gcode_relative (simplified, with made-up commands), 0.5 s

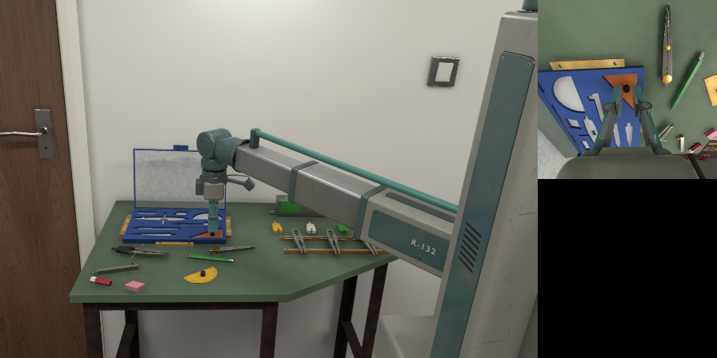R 599 529 43, -1 0 -100, -100 0 1, 16. Camera -549 519 630, 93 -11 -36, -9 -99 6

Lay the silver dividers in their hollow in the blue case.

G91 G1 X-51.5 Y-34.0 Z5.7 A0.0 B-0.8 C7.5 S30.6
